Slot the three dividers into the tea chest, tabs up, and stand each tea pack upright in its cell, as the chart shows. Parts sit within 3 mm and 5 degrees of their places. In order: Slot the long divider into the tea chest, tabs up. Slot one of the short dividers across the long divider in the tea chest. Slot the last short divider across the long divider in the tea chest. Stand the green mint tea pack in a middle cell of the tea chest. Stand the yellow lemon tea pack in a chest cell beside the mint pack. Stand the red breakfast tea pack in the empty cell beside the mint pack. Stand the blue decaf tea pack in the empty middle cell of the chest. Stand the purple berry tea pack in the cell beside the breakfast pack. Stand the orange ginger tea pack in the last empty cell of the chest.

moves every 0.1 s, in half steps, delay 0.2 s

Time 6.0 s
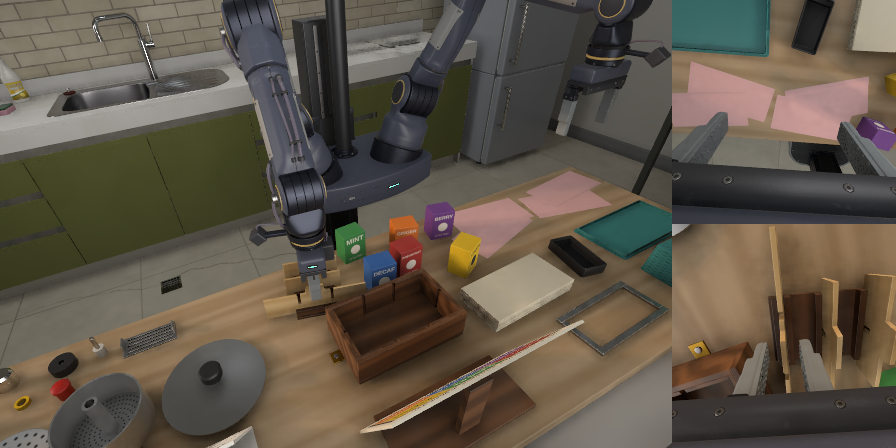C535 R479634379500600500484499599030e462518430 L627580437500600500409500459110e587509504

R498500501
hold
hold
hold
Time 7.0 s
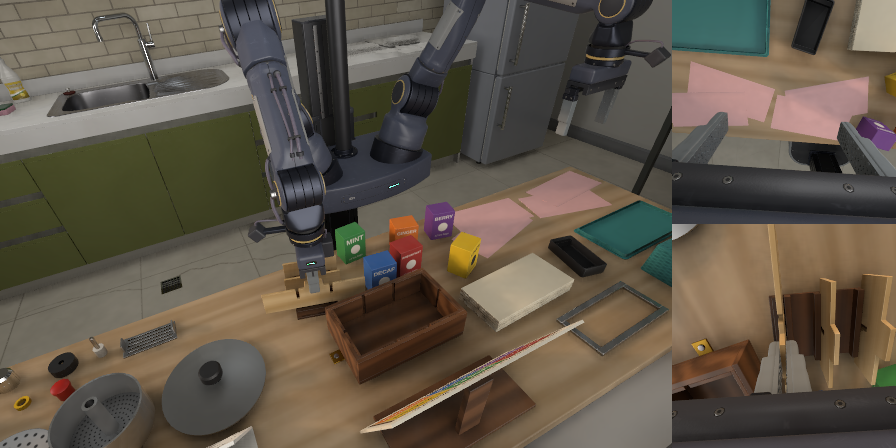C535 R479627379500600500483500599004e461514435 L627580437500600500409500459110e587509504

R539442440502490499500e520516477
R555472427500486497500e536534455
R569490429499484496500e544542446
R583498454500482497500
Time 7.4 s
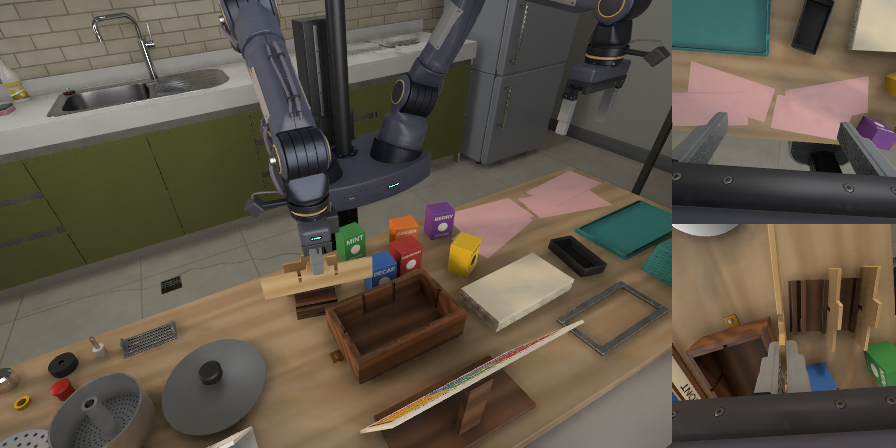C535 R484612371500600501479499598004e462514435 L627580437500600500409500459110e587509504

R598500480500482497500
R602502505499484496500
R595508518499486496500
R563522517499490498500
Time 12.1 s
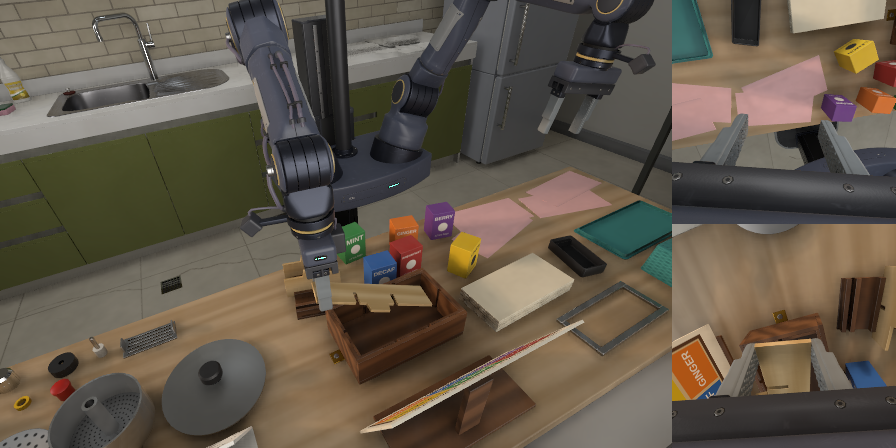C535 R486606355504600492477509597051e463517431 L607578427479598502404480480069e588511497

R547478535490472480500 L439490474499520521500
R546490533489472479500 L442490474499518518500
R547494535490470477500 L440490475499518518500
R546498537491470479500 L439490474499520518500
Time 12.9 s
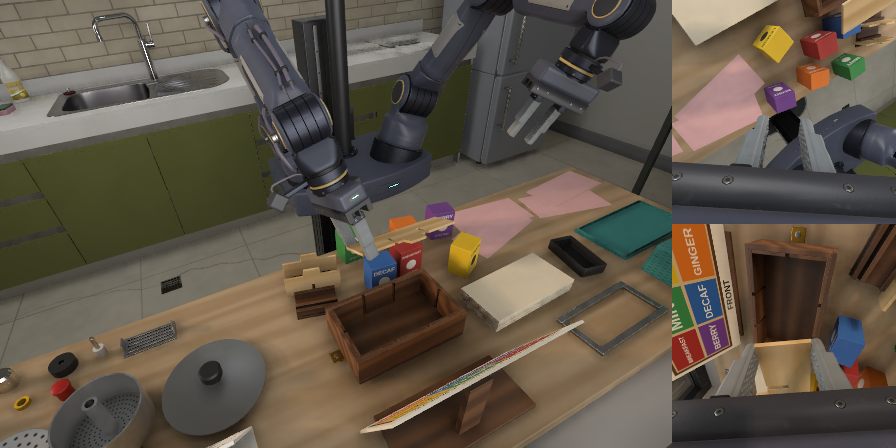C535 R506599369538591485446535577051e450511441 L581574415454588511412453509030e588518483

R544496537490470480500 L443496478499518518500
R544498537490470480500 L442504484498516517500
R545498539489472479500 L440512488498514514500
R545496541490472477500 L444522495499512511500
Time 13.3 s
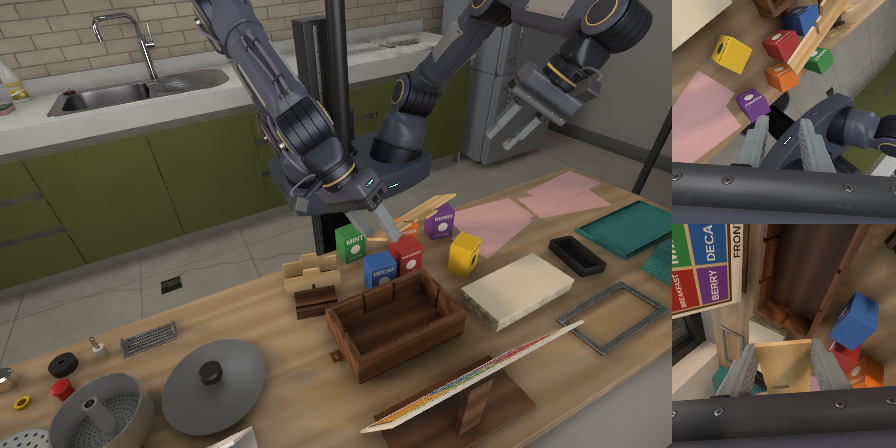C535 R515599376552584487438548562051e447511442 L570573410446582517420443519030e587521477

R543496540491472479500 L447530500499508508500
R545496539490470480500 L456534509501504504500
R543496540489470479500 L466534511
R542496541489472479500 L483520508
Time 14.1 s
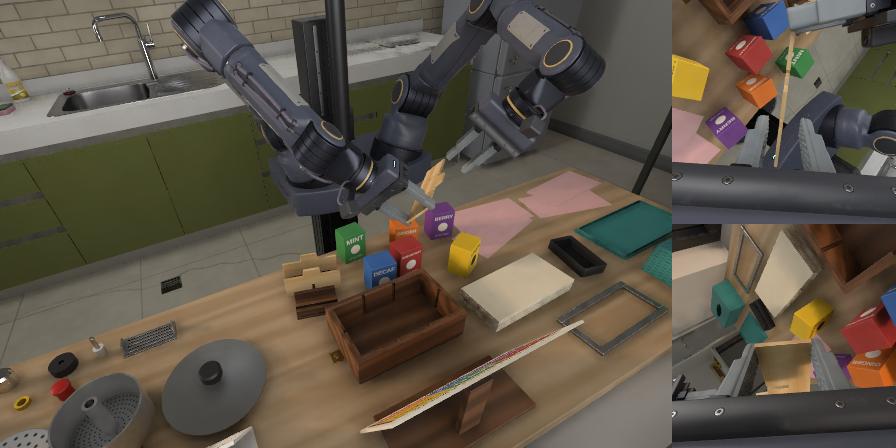C535 R534598392577563503438575525051e439519434 L553582410440577522428436527030e585523474

R500498503
L500498503
hold
hold
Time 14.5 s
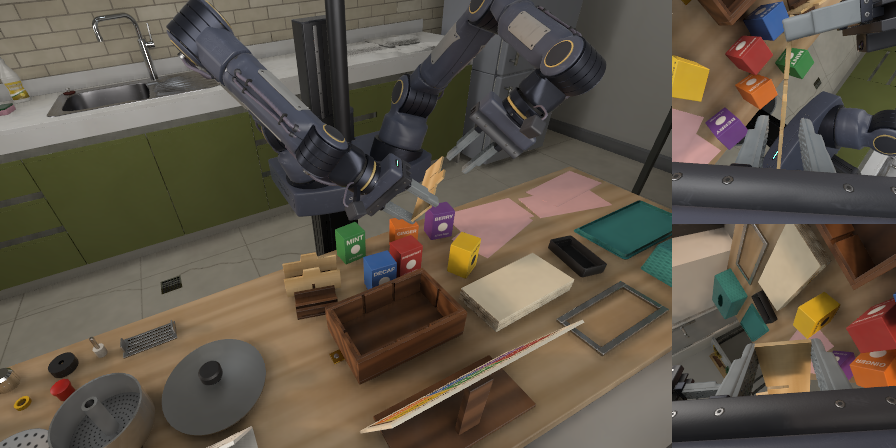C535 R535598393578562505439576523051e438520433 L553582410440577522428436527030e585523474

R501500504
hold
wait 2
B501497498
B502487494
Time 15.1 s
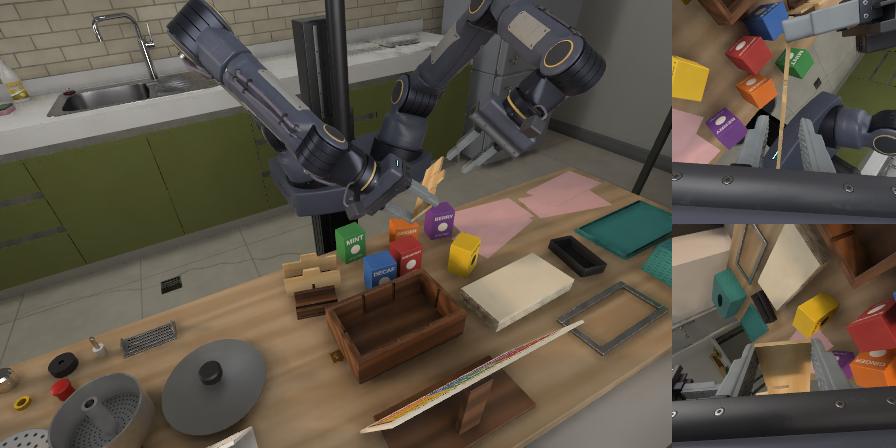C535 R535598393578562505439576523051e438520433 L553582410440577522428436527030e585523474

B504473487
B506460481
B508450476
R496498501 B509443472
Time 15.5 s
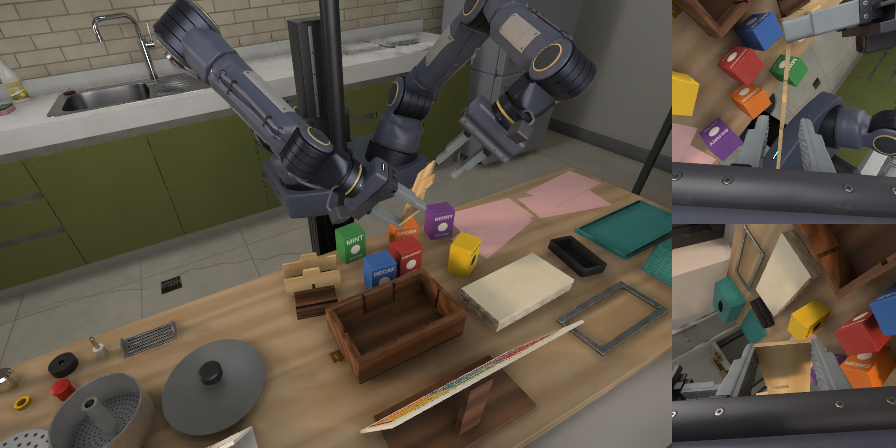C535 R526598388578562503439576524051e431520431 L544582404440577524429436529030e579523469

B509441471
B508442472
B508446474
B507454477
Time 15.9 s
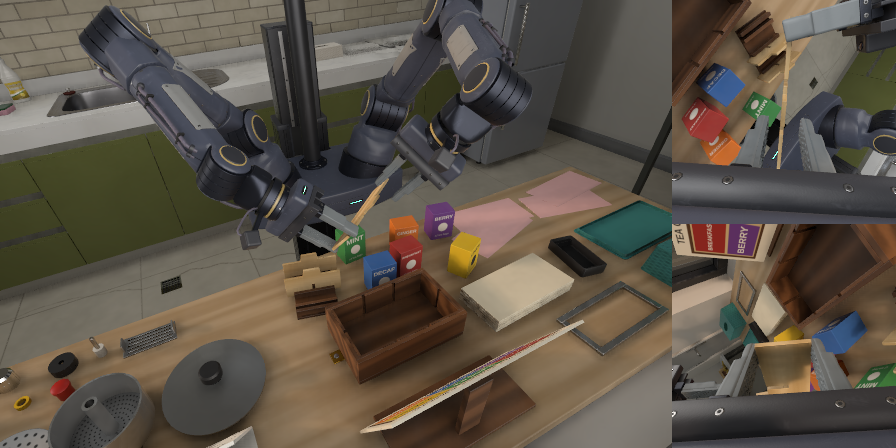C535 R489598371579562496442576530051e397520423 L508582386443577529432436535030e548523446

B505466483
B503479490
hold
hold
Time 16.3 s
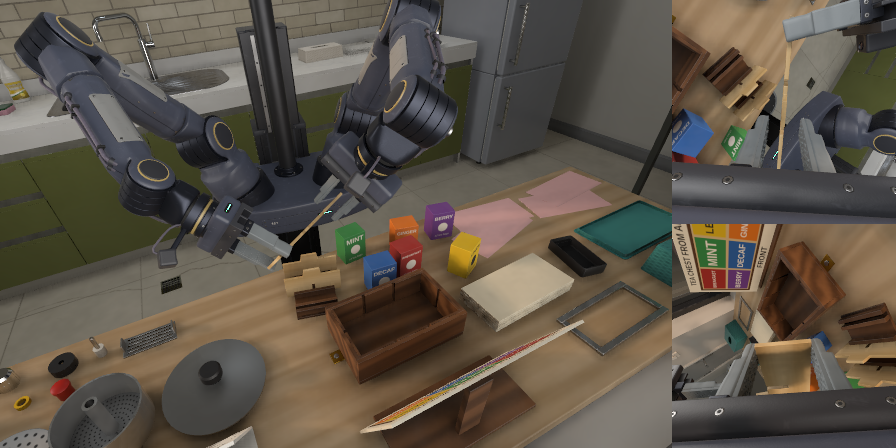C535 R467598364578562492444576533051e379520420 L487582377445577532434436539030e531523435

hold
hold
hold
hold
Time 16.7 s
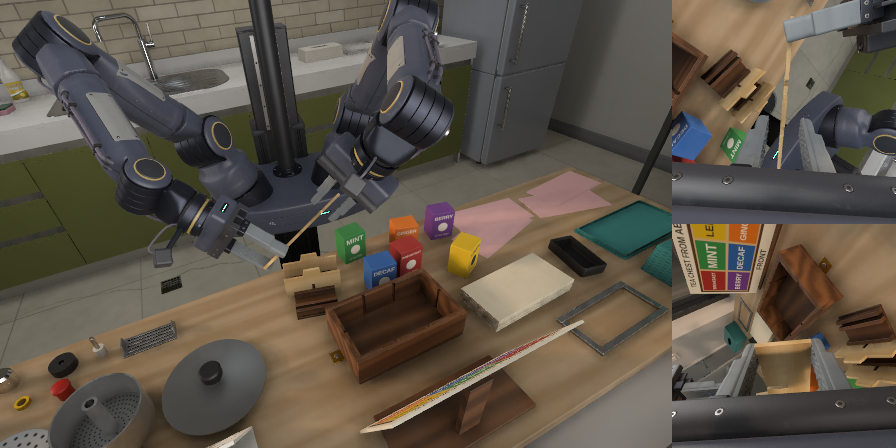C535 R468598364578562491444576533051e379520420 L488582377445577532434436539030e530523435

hold
L489516511
L476534521501500502500
L470542523
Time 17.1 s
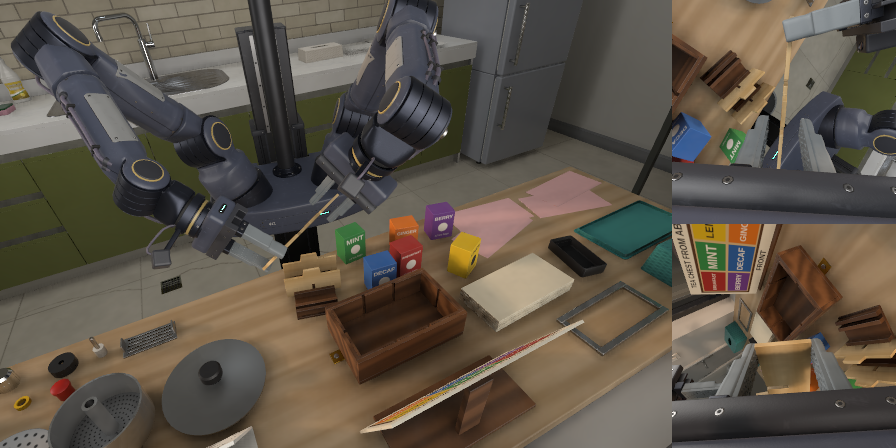C535 R467598364578562491444576533051e379520420 L487584378445577532434436539030e530523435

L470542520500500500470
L477530515
L487516510
L495506506
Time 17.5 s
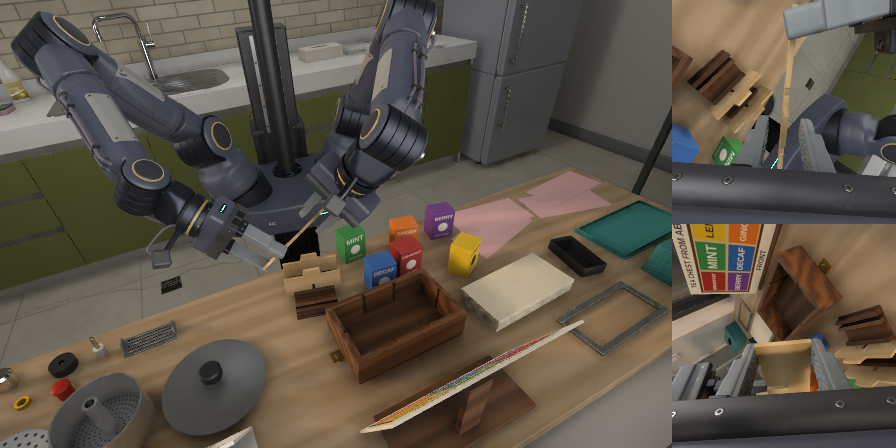C535 R467598364578562491444576533051e379520420 L481592382444576533434435538030e530523435

hold
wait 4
R501498502500500500525
hold
hold
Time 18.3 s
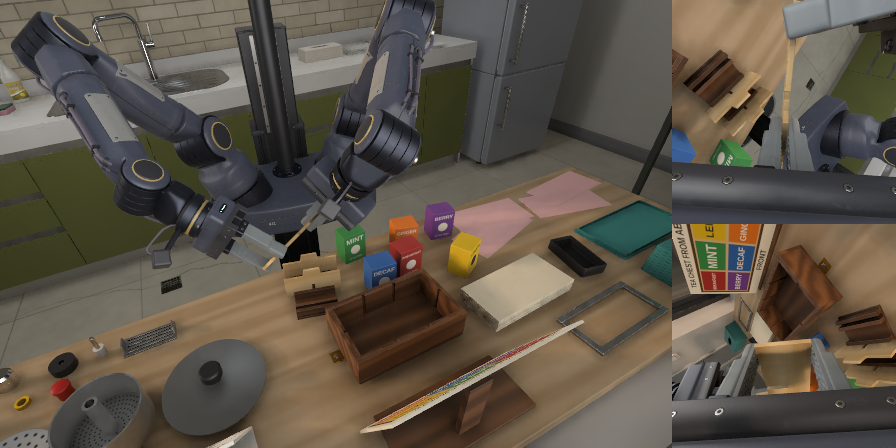C535 R467598364578562492444576533051e379520420 L480593382444576533434435538004e529522435

R500500503
hold
hold
hold
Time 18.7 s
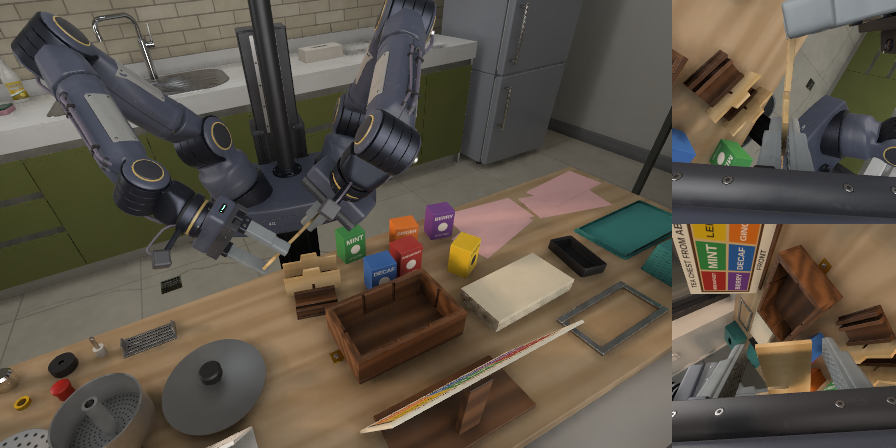C535 R467598364578562492444576533076e379520420 L480593382444576533434435538004e529522435

hold
R488488504
R466472506e477494525
R440458508501504504500e467488546
R417454511505510509500
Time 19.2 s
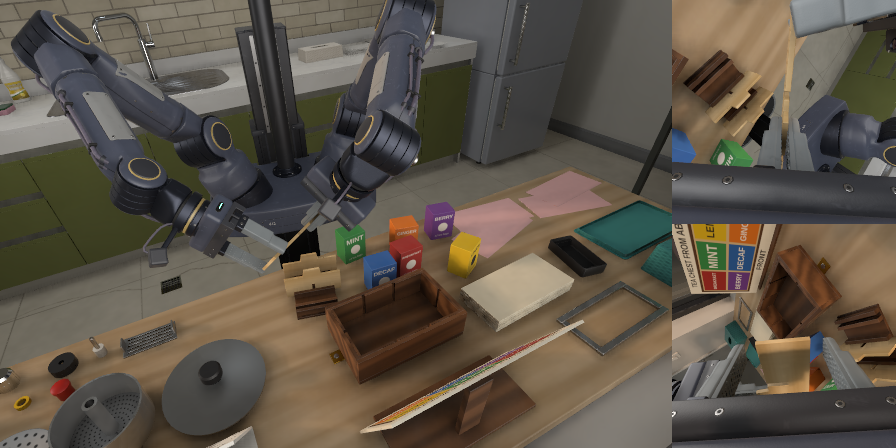C535 R464595364578562492444576533076e376519423 L480593382444576533434435538004e530522435

R410462514509514515500 L512504499495504496500
R414478513513520520500 L531512488487512490500
R421492513515524523500 L545518480483518485500
R426498512514524525500 L547520479481522485500
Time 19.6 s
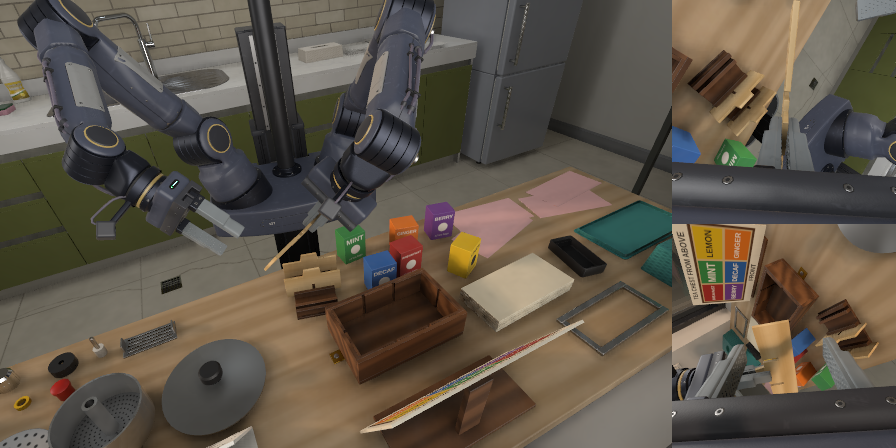C535 R448588366572569488441569541076e375514435 L482594382447578532434438542004e529522435

R427500513514524525500 L548522481479522483500
R428502515515524526500 L550522479478520481500
R431502515515524526500 L549520478479520483500
R430500514514524525500 L549520478479522483500
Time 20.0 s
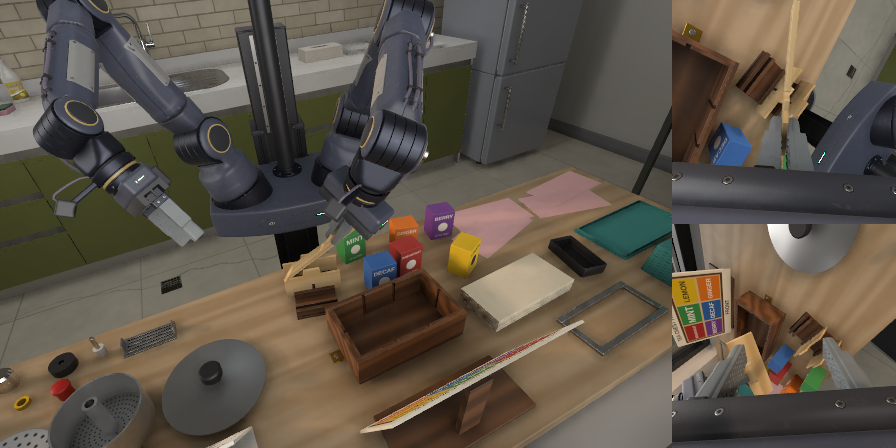C535 R429588369553584485439550562076e379507448 L494600376464590526436456563004e529523434

R428500515514524525500 L549520478479522483500
R431500515515524526500 L547518479479522483500
R429498516515526526500 L549520478479522483500
R427498516515526526500 L550520477478522481500
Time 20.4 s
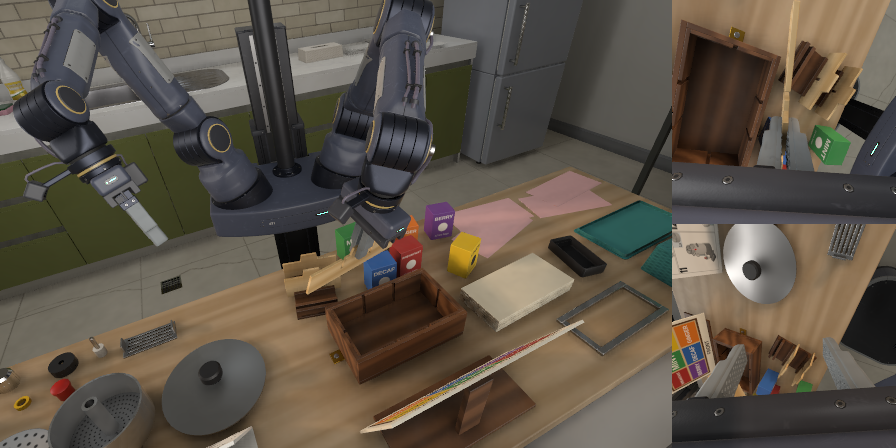C535 R414588372533593487445531577076e381506453 L504604370479596516443474578004e529523434

R428498515514524525500 L549524478478520484500
R429498516514524525500 L546534477478520484500
R431498518514524525500 L537542482485516487500
R432498517514524525500 L523546490491510492500
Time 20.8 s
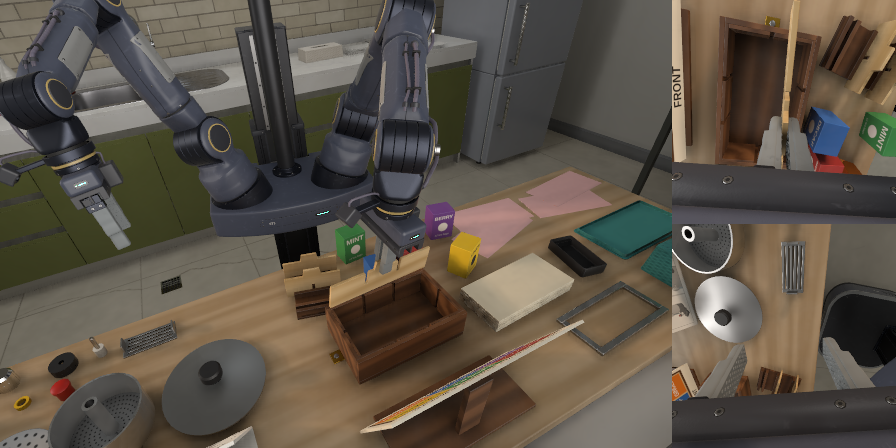C535 R400588375516598492455515588076e382505454 L513609366491599504453492588004e529522435

R450498513512518519500 L510536497495504496500
R476498508 L501516502
L500502503
hold
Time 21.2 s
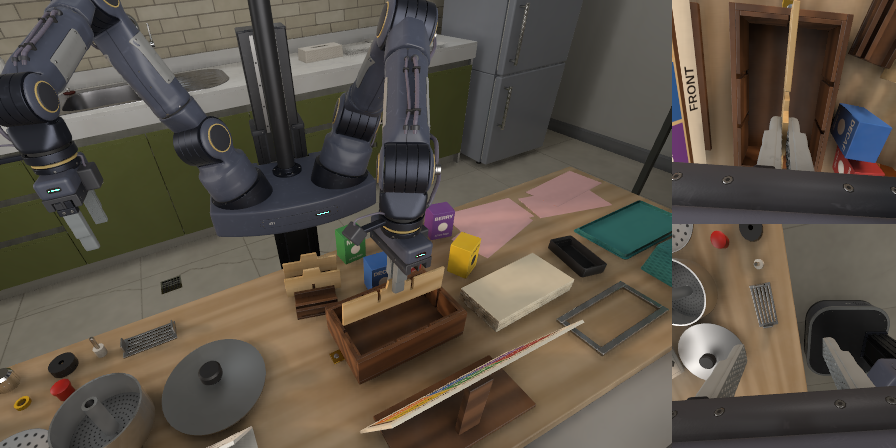C535 R387588378500600500468501595076e381505453 L517618363496600499459500591004e530524434

hold
R501498502
hold
R501498502
hold
R501498502
hold
R501498502
hold
L501502502
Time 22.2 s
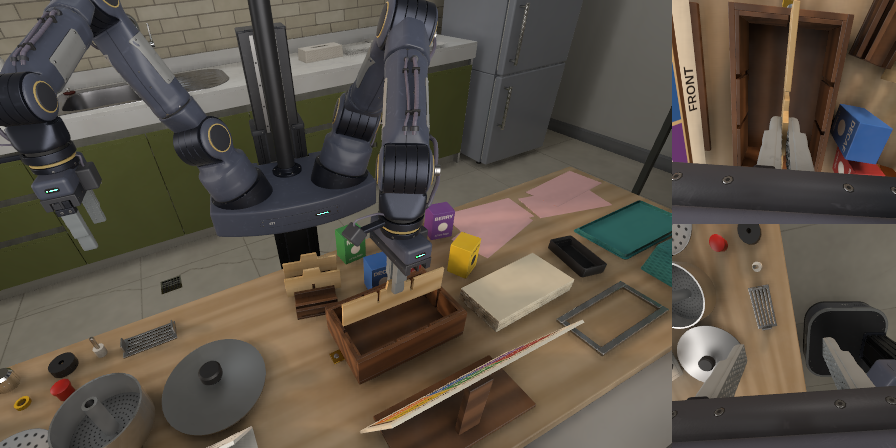C535 R387588378500600500467500595076e381505453 L517618363496600498459500591004e530524434

L501508502
L501510502
L501508502
L501504502
L501504502
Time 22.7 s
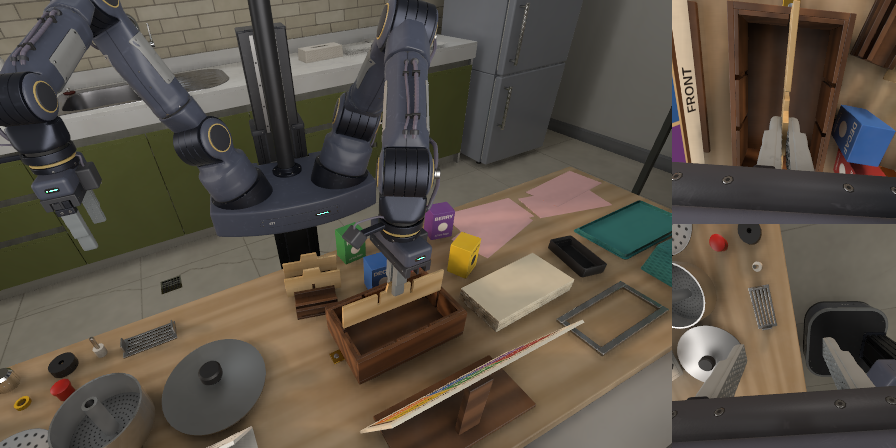C535 R387588378500600500467500595076e381505453 L517620363496600498459500591004e530525433

L501504502
L502504503500500497500
L501504504
L500504503
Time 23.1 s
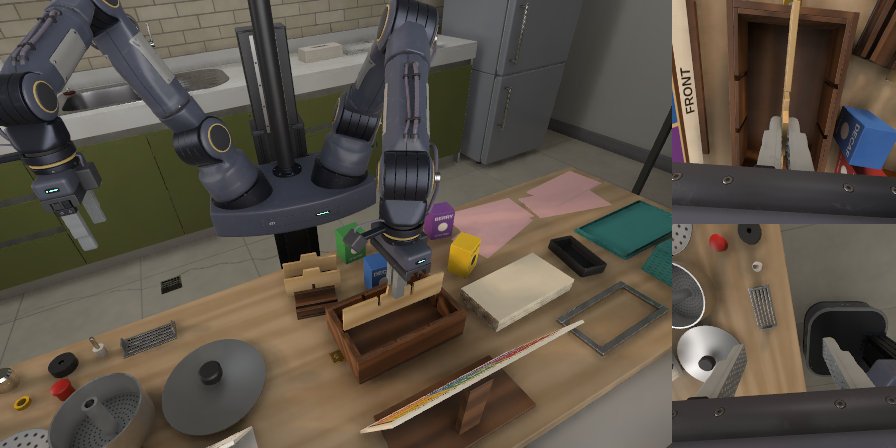C535 R387588378500600500467500595076e381505453 L518621363497600498459500591004e530525432

hold
L500504500502500499500
L500506500502500496500
L498508501
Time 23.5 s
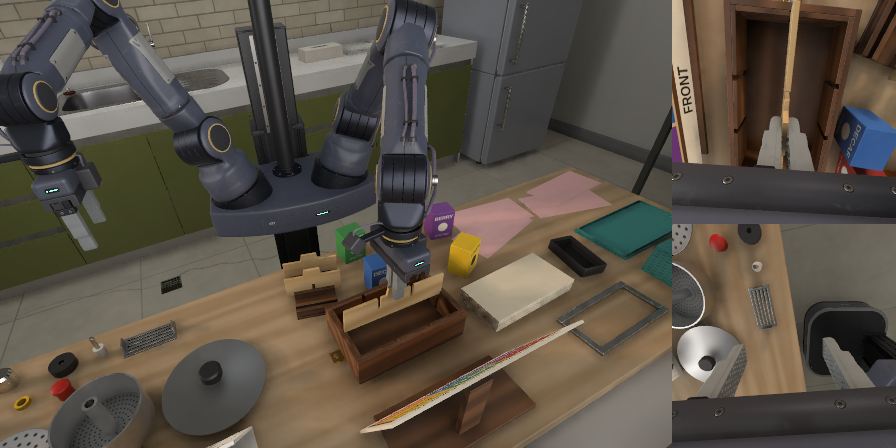C535 R387588378500600500467500595076e381505453 L517622363498600499459500591004e529526432

L498504501500500497500
L500500503
hold
hold
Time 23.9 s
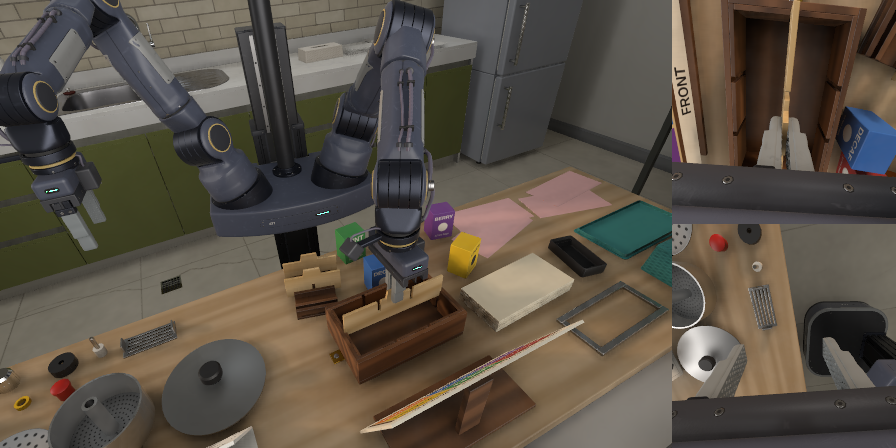C535 R387588378500600500467500595076e381505453 L517624363500600500459500591004e528527431

L501516502
L501536502
L500544503
L500540503499500498500
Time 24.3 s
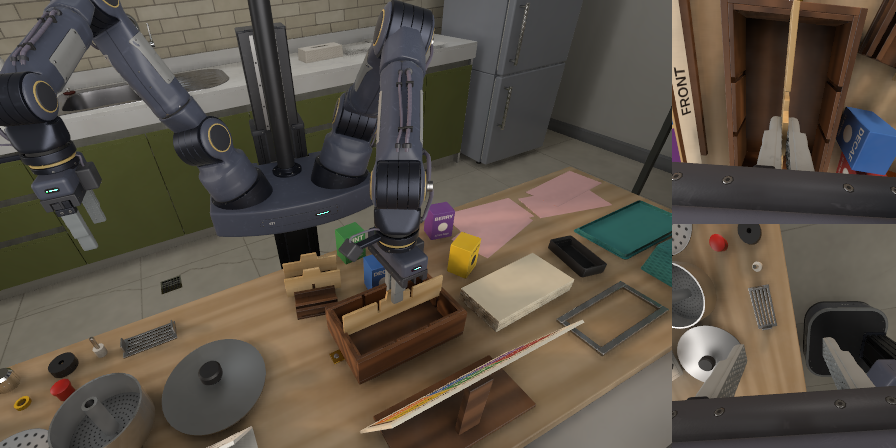C535 R387588378500600500467500595076e381505453 L517626363500600500459500591004e528528429

L501528502
L501518502
hold
L500502503
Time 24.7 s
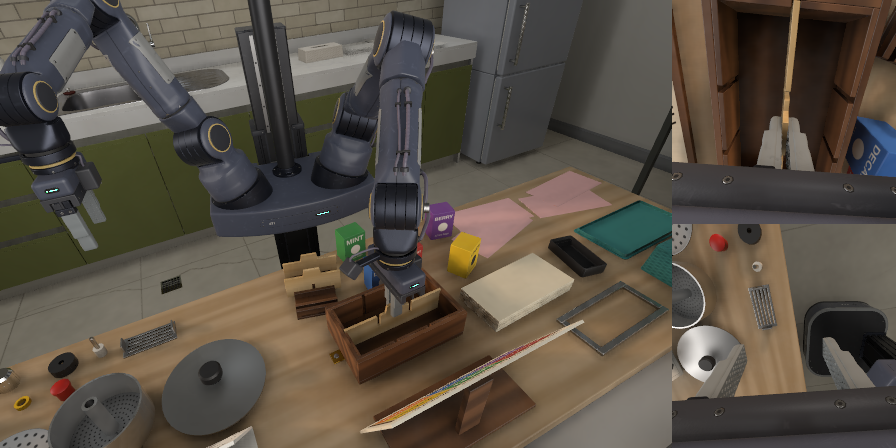C535 R387588378500600500467500595076e381505453 L517634363501600500459501591004e528531427

hold
hold
L500502503502500499516
hold
hold
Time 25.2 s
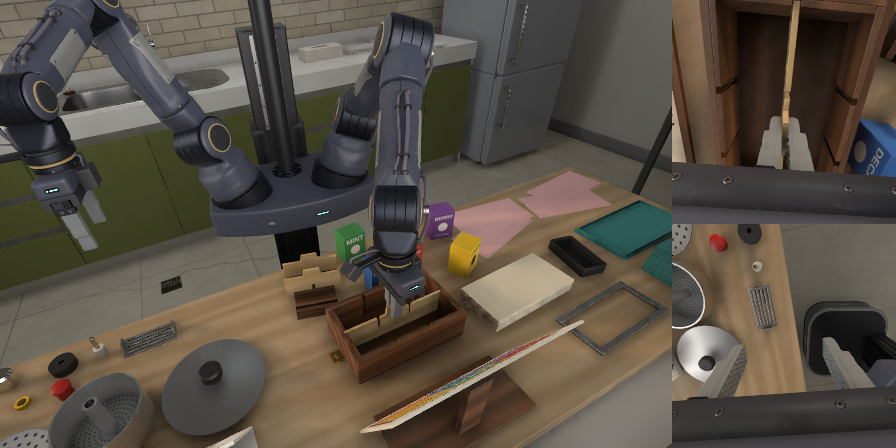C535 R387588378500600500467500595076e381505453 L517634363501600500459501591004e528531427

hold
hold
L501500502500500500500
L501482502
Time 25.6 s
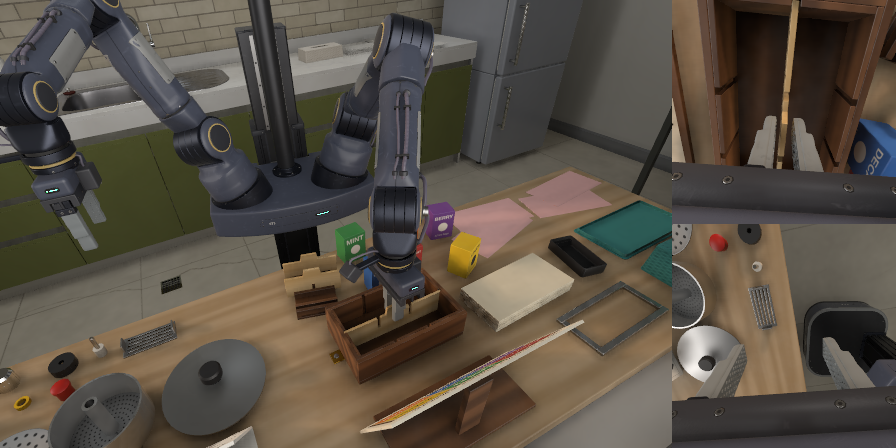C535 R387588378500600500467500595076e381506453 L517635363501600500459500591020e528531426

L500456503
L487434513500502500500
L468424527500508500500
L446436544501512502510
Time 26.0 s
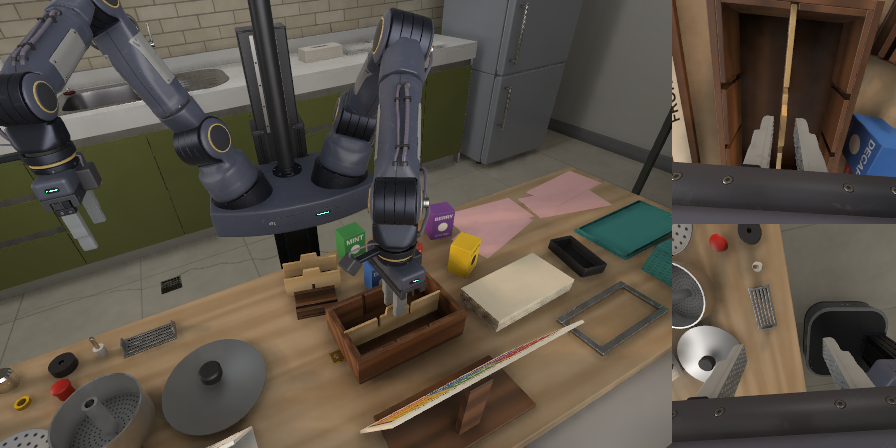C535 R387588378500600500467500595076e381505453 L516627364501600500459500591020e527527430

L427464559501514502500
L419490565500516500500
L416498567500518500500
L415498570501518502500
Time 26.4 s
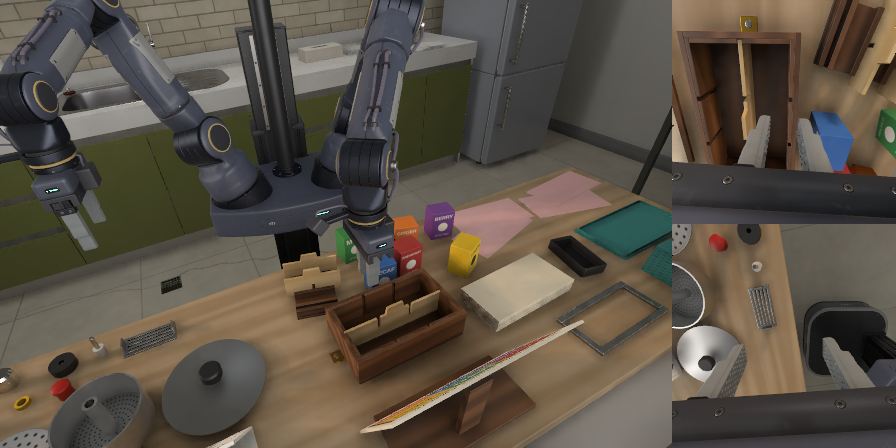C535 R387588378500600500467500595076e381506453 L501618375501600500469500595030e523518438

L417498569501516502500
L431506558501514502500
L453520541501510502500
L476520521
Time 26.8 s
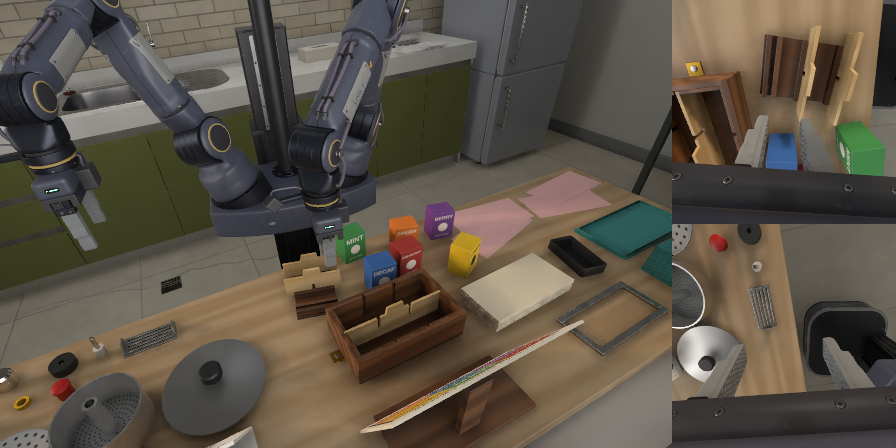C535 R387588378500600500467500595076e381506453 L484619389501600500481500598030e518514443

L490510510
hold
L502498503500502500500
hold
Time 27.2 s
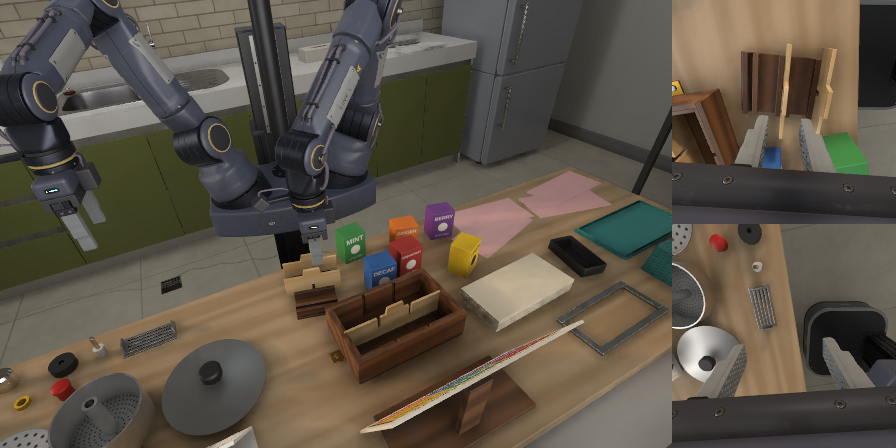C535 R387588378500600500467500595076e381506453 L480622392500600501483499599030e516514442

hold
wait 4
L503520500498500501500
L504542502498498501500
L502554503
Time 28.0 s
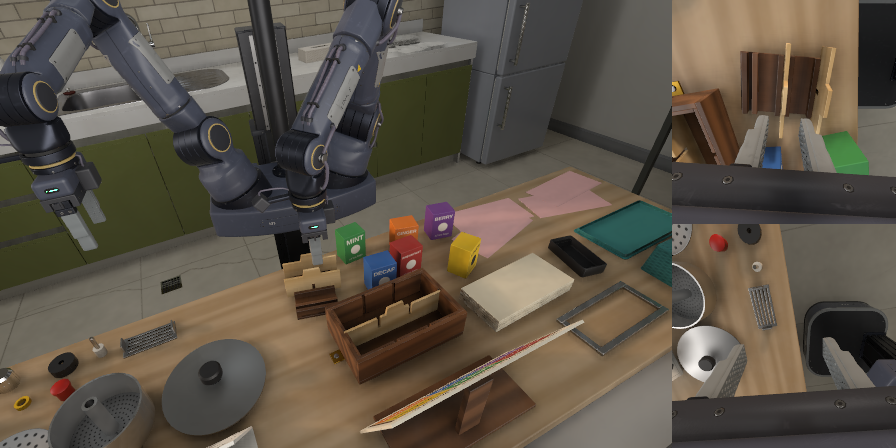C535 R387588378500600500467500595076e381506453 L481622392500600501484500599030e516515441

L501552502498500501470
L501542502
L501522502e487508490
L501508502
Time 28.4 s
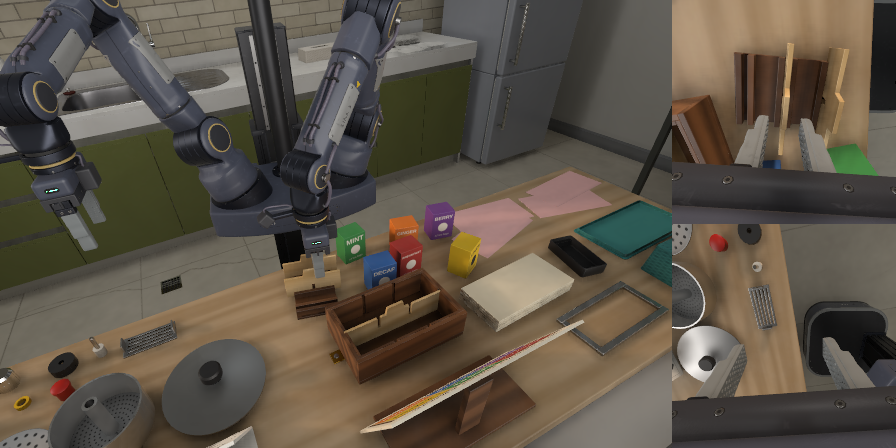C535 R387588378500600500467500595076e381506453 L481633392500600500483500599030e514519436

hold
hold
hold
hold
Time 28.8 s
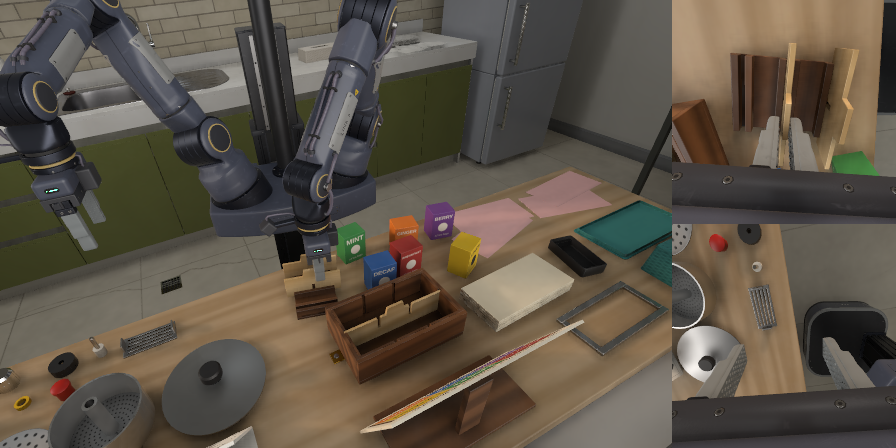C535 R387588378500600500467500595076e381506453 L481635392499600500483500599005e513519435

hold
L500470503
L501442502500498500500
L507422500500492500500
L515416496500484500500
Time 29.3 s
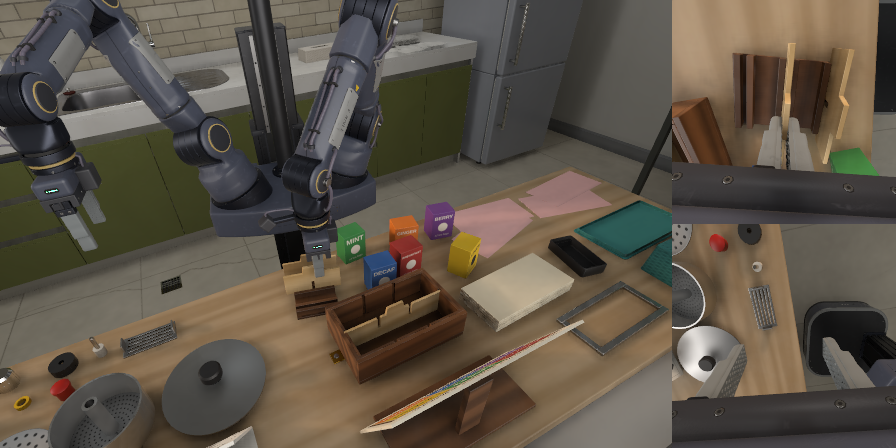C535 R387588378500600500467500595076e381506453 L481631392499600500483500599004e513518437

L521428491500474500500
L529452488500466500500
L530474487498464501500
L532480486497462500500
